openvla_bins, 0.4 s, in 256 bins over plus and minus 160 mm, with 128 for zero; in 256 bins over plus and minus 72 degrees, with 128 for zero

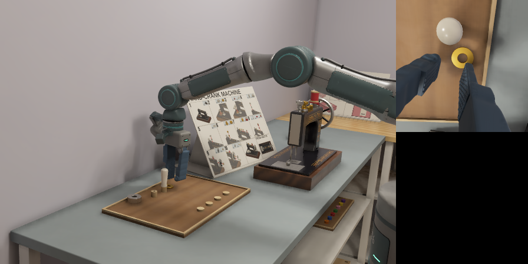R -84 135 1501, -5 97 22, -71 -19 68, 30. Base. Camera 521, 5 -97 -23

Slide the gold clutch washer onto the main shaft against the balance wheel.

126 132 124 128 128 128 38 128 128 128
